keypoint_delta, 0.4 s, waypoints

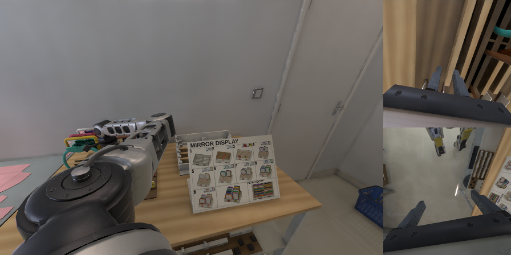R 295 159 -20, 0 100 0, -57 0 82, 110. L -369 441 488, 0 100 0, -19 0 98, 28. Base. Head 55 25. Camera 563, 0 42 91, 100 0 0

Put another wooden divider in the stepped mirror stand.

R500500500 L398548500 B500500500
